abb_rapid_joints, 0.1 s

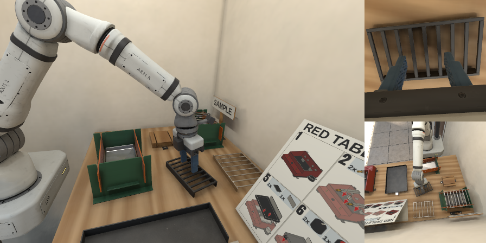R joints 11 31 96 6 47 -32, 634 -97 903, 12 5 -99, 29 -96 -1, 54. Torso joints 420. Camera 468 -569 1258, 25 89 -37, 97 -26 4
MoveAbsJ [11.2,30.8,95.8,5.6,47.2,-31.8], vmax, fine, tool0;
g_MoveTo 54.5;
Set_torso [420.0];

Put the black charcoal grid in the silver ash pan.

MoveAbsJ [11.3,31.2,95.8,6.0,46.5,-33.0], vmax, fine, tool0;
